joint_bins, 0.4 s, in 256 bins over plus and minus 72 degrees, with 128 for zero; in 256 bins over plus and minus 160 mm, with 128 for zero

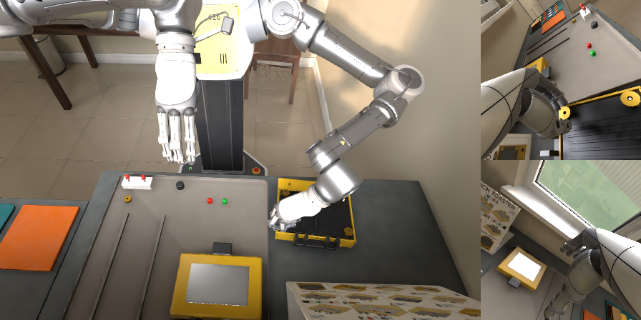R joints 106 40 -66 98 -104 94 -100, 561 38 443, 0 0 -100, 100 0 0, 104, tips 9 -10 133, 25 112 135, 7 113 135, -11 113 131. L joints 37 67 -49 114 89 -54 -32, 550 265 77, -1 2 -100, -25 97 2, 27, tips 15 -29 134, 25 -72 136, 6 -72 136, -11 -44 67. Torso joints 723. Base. Camera 949 151 836, -64 -3 -77, -4 100 0

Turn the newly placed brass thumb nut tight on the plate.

128 128 128 128 128 128 128 255 128 128 128 128 128 128 128 128 128 128 128 128 96 106 150 146 37 101 236 66 128 128 128 128 128 128 129 128 128 128 129 129 129 128 128 128
